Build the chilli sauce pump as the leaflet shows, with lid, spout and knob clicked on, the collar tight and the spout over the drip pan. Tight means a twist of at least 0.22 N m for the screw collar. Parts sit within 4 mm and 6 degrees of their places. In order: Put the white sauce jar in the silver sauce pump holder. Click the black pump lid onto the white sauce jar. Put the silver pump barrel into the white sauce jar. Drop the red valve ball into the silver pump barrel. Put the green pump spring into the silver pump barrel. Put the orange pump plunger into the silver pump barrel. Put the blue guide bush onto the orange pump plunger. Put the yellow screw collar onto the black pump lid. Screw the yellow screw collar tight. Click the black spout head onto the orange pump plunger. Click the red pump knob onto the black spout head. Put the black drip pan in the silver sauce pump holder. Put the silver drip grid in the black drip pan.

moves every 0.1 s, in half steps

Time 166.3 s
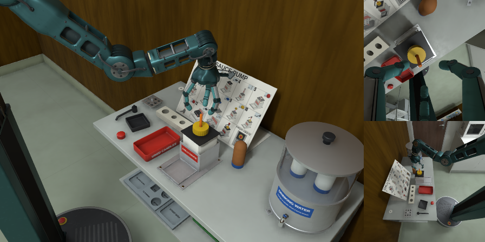C539 R517660469491596475466474410070t500456652i537521652m463522653e453609455

hold
R487500513498490487500t500501500i499499500m502499500
R473502527499478476500t500507500i494497500m507496500
R463504534496464466500t500512500i490494500m511494499
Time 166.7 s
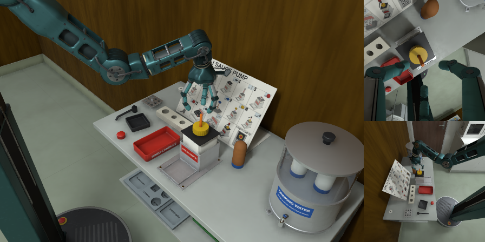C539 R516660471497597474469475408069t500457652i537521652m463521653e447614456

R463502534492452462500t500512500i490494500m511494499
R464502531487446462500t500511500i491495500m506497500
R466502530484444463500t500504499i495497499m506497499
R470502529480442465500t500501500i499500500m501500500
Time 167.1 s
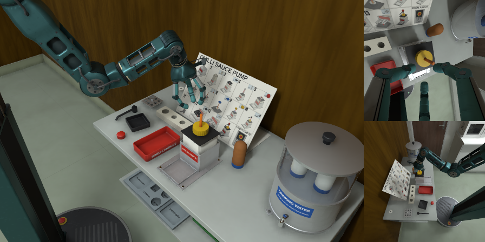C539 R509660478536589474499472404041t500472652i525514652m474515652e429625456

R470502529479440468500t500501500i499499500m502499500
R470502529478440469500t500508498i492495497m508495497
R468500530477442471500t500501501i499500501m501500501
R466500530475440472500t500503499i496498499m504498499
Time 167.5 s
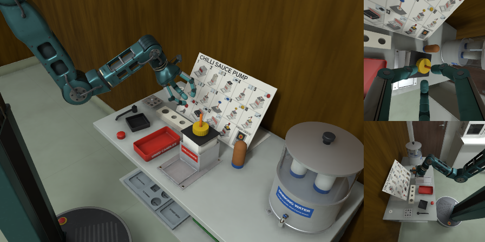C539 R503660485565574482530454416031t500476651i520512651m480512651e415630454

R468498530473440473500t500497501i503502502m497502502
R470498529473440473500
R471498530473440473500t500498501i502501501
R469498531473440473500
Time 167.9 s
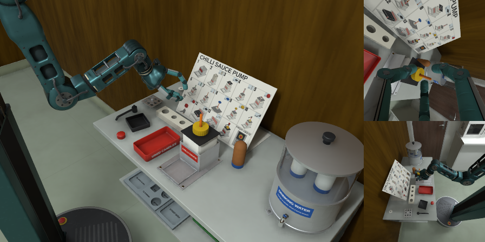C539 R497659491581558502549433445037t500473652i523513652m477513653e404633450

R469498531471440474500
R469498531472442476500
R471498530471442474500
R471496530471440474500
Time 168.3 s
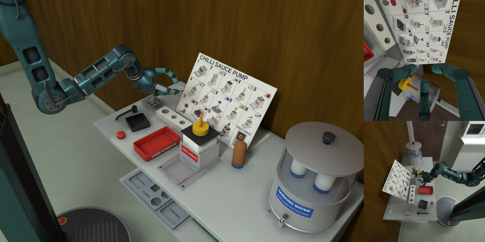C539 R491658499585546527551416482037t500473653i523513652m477513653e397633446

R469496531471440474500
R469496531471442474500
R470498533470442475500
R471496532469442473500
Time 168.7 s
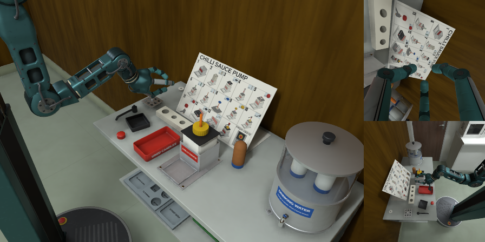C539 R485657505577539550537408515037t500473653i523513652m477513653e393633443

R471496532469440473500
R471498532469440473500
R472498534471442474500
R472498534470442472500
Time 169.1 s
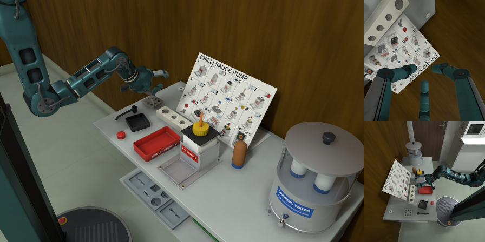C539 R478657513556540572502412548037t500473653i523513652m477513653e393633443

R471500532469442473500
R472500534469444473500
R474500533469444473500
R474500533468442471500
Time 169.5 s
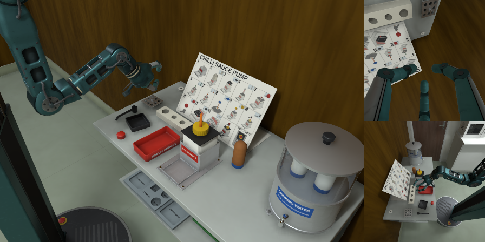C539 R471657520533549581463428559037t500473653i523513652m477513653e396633445

R473502531470442471500
R473502531470444471500
R474502533468444471500
R474504533468444471500
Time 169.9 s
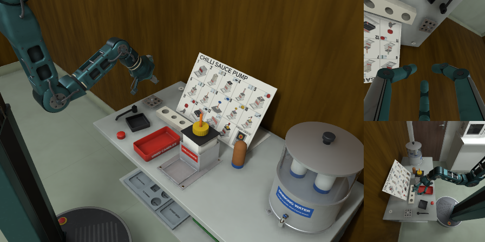C539 R466658526514561578431449552037t500473653i523513652m477513653e399633449

R474506533469444473500
R473506531469444473500
R475506530466444472500
R475508530466444472500
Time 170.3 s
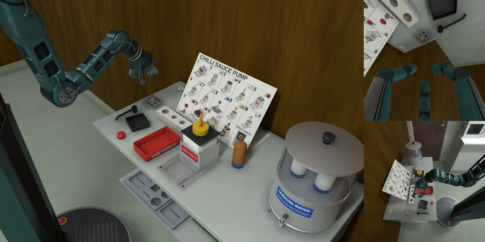C539 R459660533497579562405478524037t500473653i523513652m477513653e403632455

R476508532466444472500
R473510531466446472500
R475512530466446472500
R474514529467444474500
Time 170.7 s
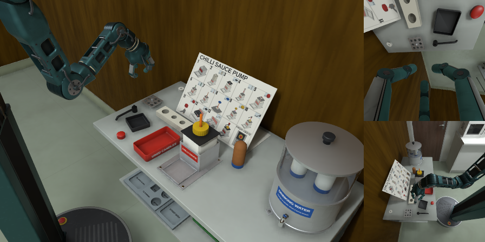C539 R455662538494591542400497492037t500473653i523513652m477513653e406630462

R475514530465444475500
R471520535464448478500
R466526539464452482500
R462532541469460491500
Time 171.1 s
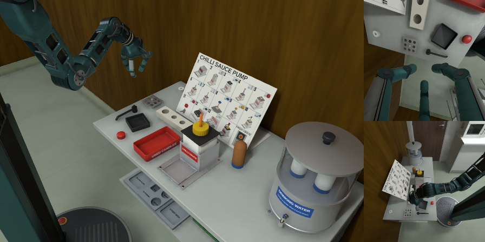C539 R448667545500599512413506450037t500473653i523513652m477513653e407628472

R466532539474472497500
R480520523485486501500
R493506508
R499500498
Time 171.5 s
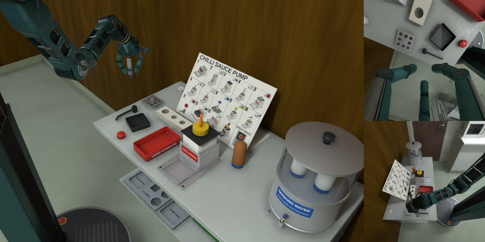C539 R444671550500600499421500439037t500473653i523513652m477513653e407625479

R501500497502500499500
hold
R500500500
hold
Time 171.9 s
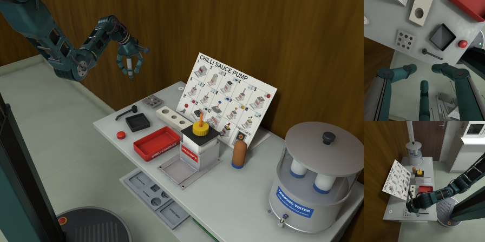C539 R444671550501600500421500439037t500473653i523513652m477513653e407625479

R500508500e500508500
R500520500e500520500
R499534498e500534500
R499544498e500542500
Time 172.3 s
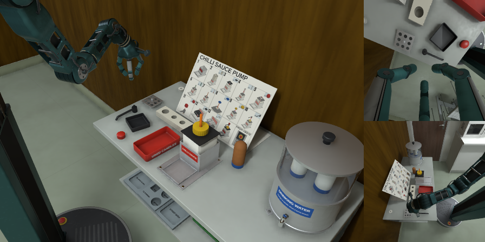C539 R444674550501600500421500439037t500473653i523513652m477513653e407628479

R500556500e499546498
R500552500e500544500
R500544500e500542500
R500538500e500540500
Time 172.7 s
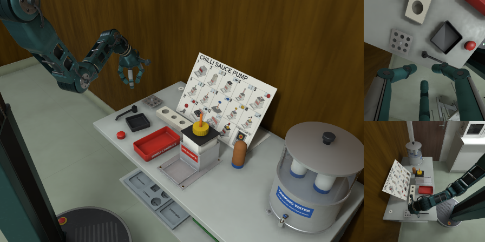C539 R444684550500600500421500439037t500473653i523513652m477513653e407638478

R500538500e501540502
R500540500e501542502
R500542500e501544502
R500544500e500544500
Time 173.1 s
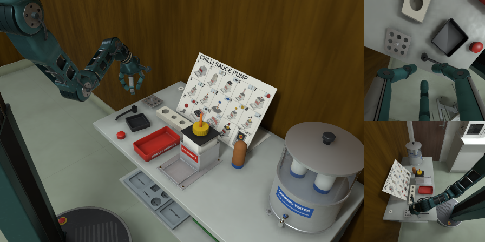C539 R444694550500600500421500439037t500473653i523513652m477513653e407646478

R500542500e500542500
R500540500e500542500
R500540500e501542502
R500534500e501542502
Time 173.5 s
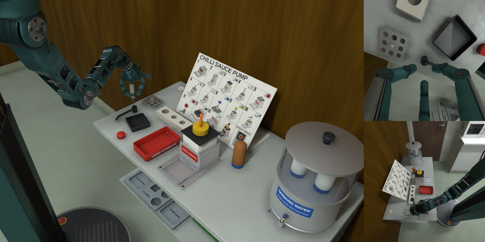C539 R444702550500600500421500439037t500473653i523513652m477513653e407655478

R500522500e501532502
hold
hold
hold
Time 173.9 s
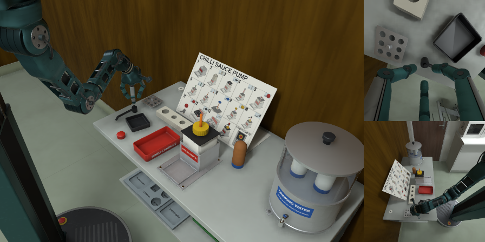C539 R444705550501600500421500439037t500473653i523513652m477513653e407659479

hold
R500522500
R500544500
R499558498
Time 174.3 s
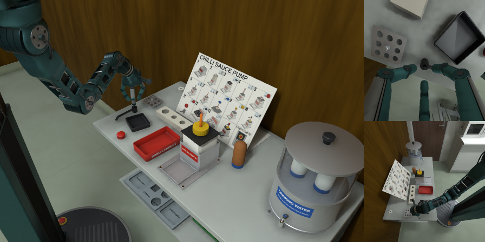C539 R444710550500600500421500439037t500473653i523513652m477513653e407659478

R497560499501500502500
R497550499
R500534500
R500518500
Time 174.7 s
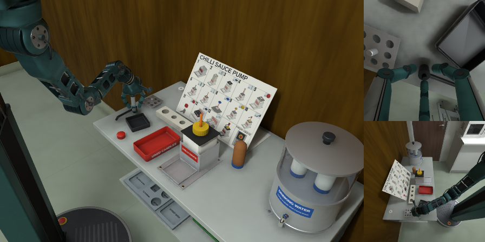C539 R443720550500600500421499439037t500473653i523513652m477513653e407660478

hold
R500500500
hold
Rt500503500i498499500m503498500
Rt500509500i493496500m508496500
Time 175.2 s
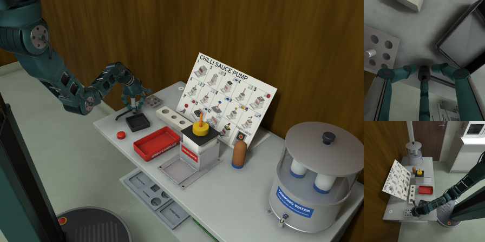C539 R443721550500600500421500439036t500474653i523513652m477513653e407660478

Rt500505500i497498500m503498500
Rt500511495i486492493m514492493
Rt500502500i498499500m502499500
Rt500502500i498499500m503498499
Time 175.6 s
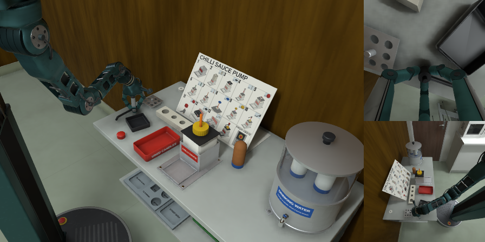C539 R443721550500600500421500439023t500481652i517510652m483510652e407660478

Rt500517492i480488488m521488487
Rt500531480i463479470m537478469
R500496500t500536473i458476458m542475458
R500472500t500535474i459476460m541476460
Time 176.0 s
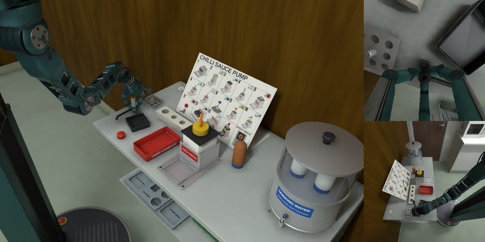C539 R443720550500600500421500439018t500484650i515509650m485509650e407660478

R504448500501504502500t500534475i460477461
R527450500507518505500
R549466500514534511500
R563478495523552520500
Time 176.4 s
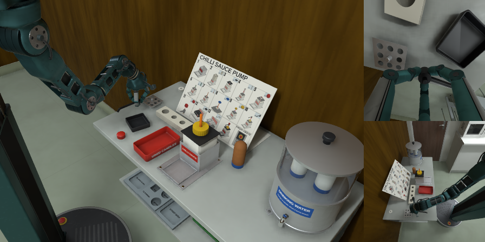C539 R448711550496600506414500449017t500484650i515509650m485509650e409659478

R564482495530564525500
R559482493533570526500
R554482491534570528500
R549482491534570528500
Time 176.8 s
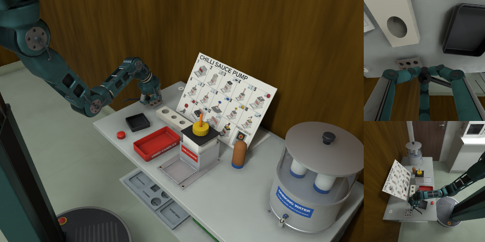C539 R461707550486592536401486499017t500484650i515509650m485509650e415659475

R549482491536572527500
R551482490536572527500
R552482487537572529500
R551480486536572527500
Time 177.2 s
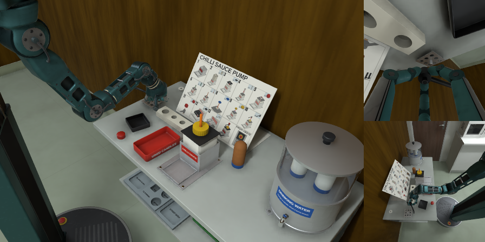C539 R472703548496577564417462541017t500484650i515509650m485509650e417660470

R550480484536574527500
R550480484536572527500
R549478482537572529500
R548476480536572527500
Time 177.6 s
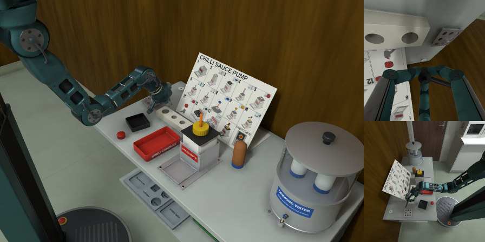C539 R483698545520560578455435561017t500484650i515509650m485509650e417662466

R550474479536574527500
R549474478536574527500
R547474474536572527500
R546472472538572526500
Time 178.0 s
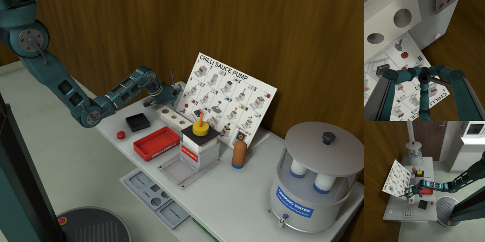C539 R493693541547548574495417556017t500484650i515509650m485509650e417662464

R547470470538574526500
R544470467536574527500
R543468465536572527500
R542468463536572527500
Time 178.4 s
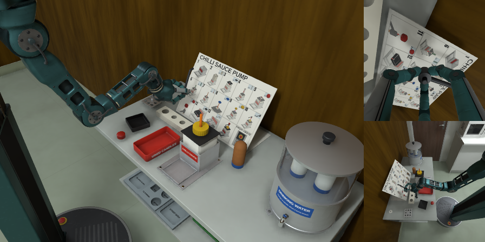C539 R503686534573542554534409525017t500484650i515509650m485509650e418662465

R539468462536572527500
R538466459536574527500
R534466456537572529500
R530466453537572529500
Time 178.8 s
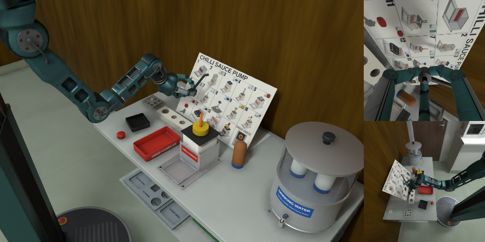C539 R512679523585549520553420472017t500484650i515509650m485509650e423659467

R528466453537574529500
R527468451534574528500
R524468450535572529500
R521470449535572529500
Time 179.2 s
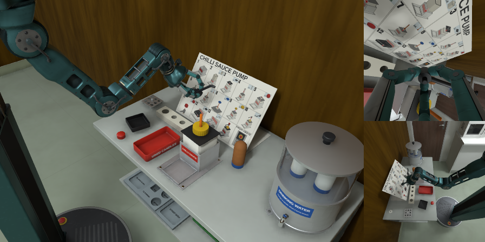C539 R517672512576565492541443429017t500484650i515509650m485509650e431655470

R519468448533572530500
R516470447531572531500
R513470446532572533500
R509472446530574534500
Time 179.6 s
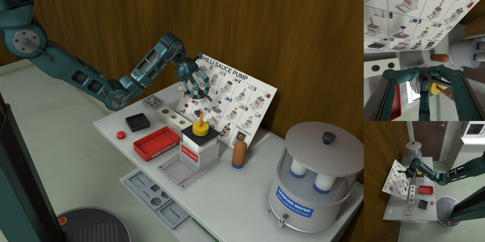C539 R519667501549584476507468405017t500484650i515509650m485509650e441648471

R509472446529574535500
R507474447527572536500t500533476i459478461
R506474445525572537500i459478461
R503476447524572539500i459478461
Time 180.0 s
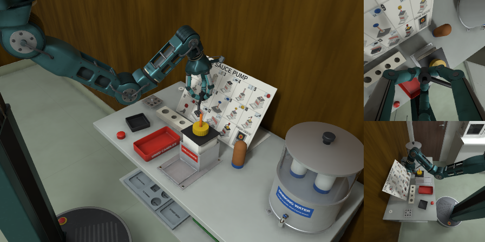C539 R520662491517595475469482407017t500484650i515509650m485509650e453640468

R501476444523572538500i459478461
R496474435524566526500i459478461
R492472426523560511500i459478461
R484472423521546492500i459478461
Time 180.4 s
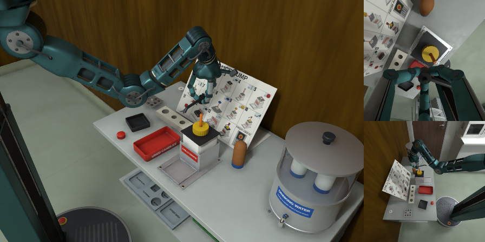C539 R518657478490599492432487428017t500484650i515508650m485509650e459636458

R482474428514534479500i459478461
R487484455507518483500i459478461
R495494485i459478461
Ri459478461
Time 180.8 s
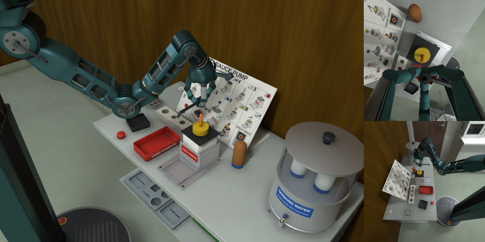C539 R516653468500600500420500440017t500484650i515508650m485509650e455642452

Ri459478461
Ri459478461
Ri459479461
R500508500499502498500i459479461
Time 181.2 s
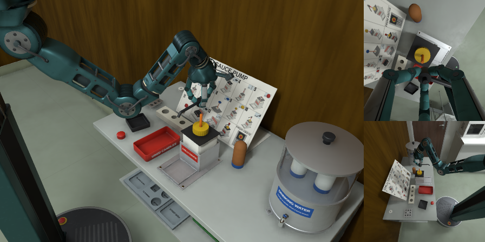C539 R516654469500600499420499439017t500484650i515509650m485509650e455642452

R504526504500504496500i459479461
R507542505499506494500i459479461
R507548505500506496500i459479461
R504544504500506496500i459479461
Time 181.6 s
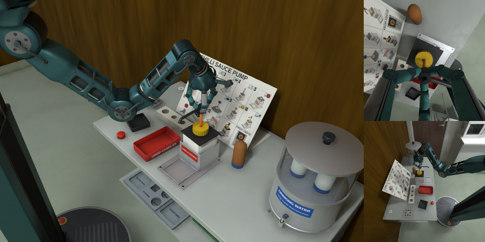C539 R518662470503600499418502443017t500484650i515509650m485509650e451646452

R503536501i459479461
R500530500i459479461
R500522500i459479461
R500516500i459479461
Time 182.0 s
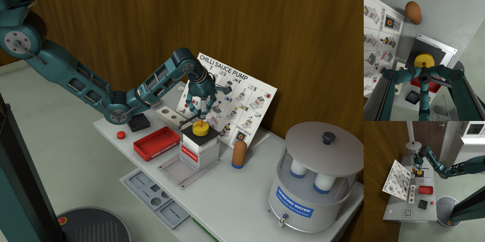C539 R518668470504600499418503444017t500484650i515509650m485509650e448648452

Ri459479461
R500502500i459479461
Ri459479462
Ri459479462
R500504500i459479462
R500510500i459479462
R500516500i459479462
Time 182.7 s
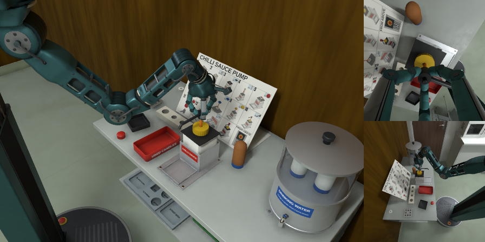C539 R518668470504600499418503443017t500484650i515508650m485509650e447649452

R500522500i459479462
R500528500i459479462
R500532500i459479463m541477462
R500534500
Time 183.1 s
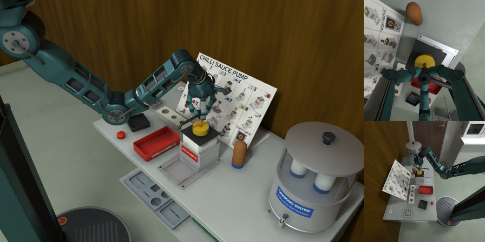C539 R518669470506600500418504443017t500484650i514508649m485509650e447649452

R500534500
hold
hold
R500524500
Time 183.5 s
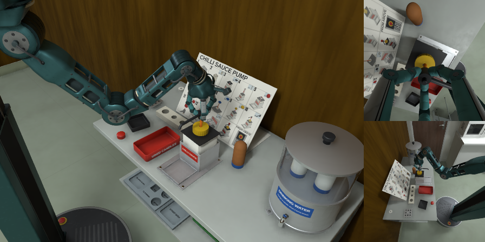C539 R518669470506600500418505443017t500484650i514508649m485509650e447649452

R500518500
R500510500
R500504500
R500502500
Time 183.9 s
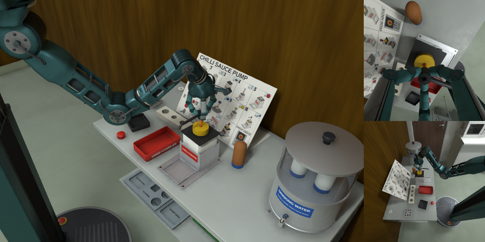C539 R518669470504600499418503443017t500484650i514508650m485509650e447649452

hold
hold
R500502500t500518490i477487485m524486484
R500500500t500501500i499500500m501500500
Rt500499500i501500500m499500500
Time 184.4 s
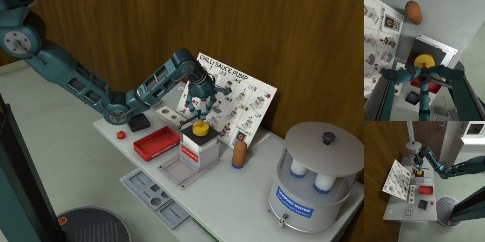C539 R518669470504600499418503443018t500483650i515509650m484509650e447649452

R500500500t500499500
R500498500t500499499i500500499m500500499
R500492500t500498500i501501500m499501500
R500468500t500490501i509505501m492505501
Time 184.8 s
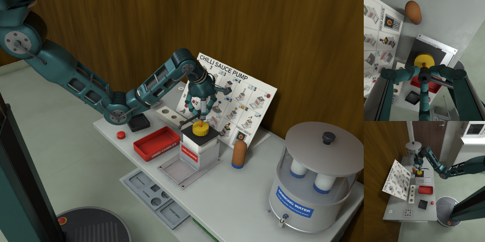C539 R518668470504600499418503443024t500480651i517510650m482510651e448649452

R496444502t500486501i513507501m488507501
R476454510500494500500t500489501i510506501m490506501
R450480521501486502500i505503501m495503501
R424504531501478502500
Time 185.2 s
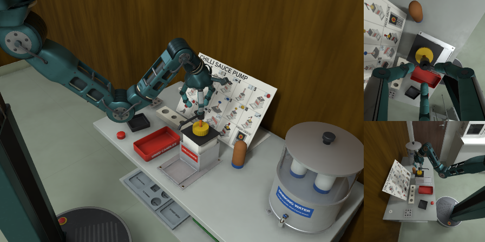C539 R513660472504600500420503440049t500467652i528516652m471517652e449648453

R409512537500472500500
R403526539499468503500
R405536539499466503500
R409548537499466503500
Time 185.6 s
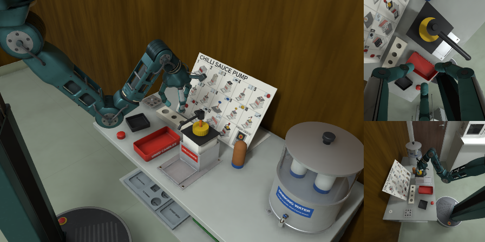C539 R494664479504600500435502424050t500467652i529517652m471517653e437656455

R412554535499464503500
R414558534500464504500
R414560534502462504500
R416562533501462502500
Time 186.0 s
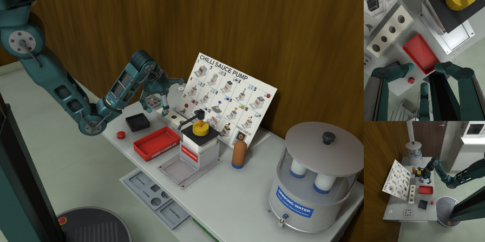C539 R478675486502600500454501411050t500467652i529517652m471517653e421663454

R419566534501460502500
R419566534501458502500
R420566531499458503500
R418566532499456503500
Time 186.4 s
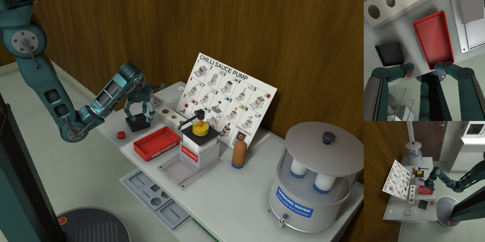C539 R458690494501600500486500401050t500467652i529517652m471517653e406667450

R420566533501456502500
R419564534501456502500
R420560531501456502500
R429550529501462502500
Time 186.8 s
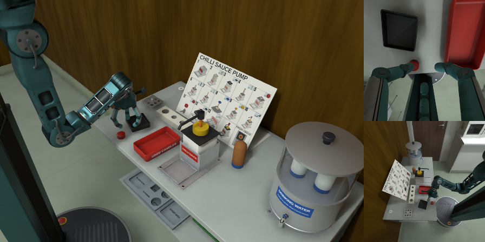C539 R444701500500600500514500401050t500467652i529517652m471517653e396668445

R444538522500472500500
R468522512500486500500
R488508504
hold
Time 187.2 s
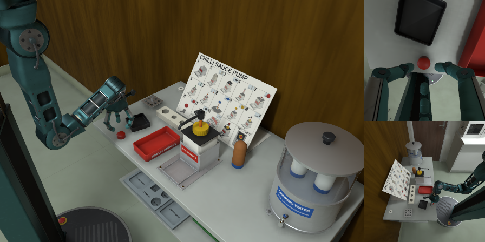C539 R434708503500600500530500405050t500467652i529517652m471517653e393668443

hold
R501518502
R500538504501500502500
R497552504
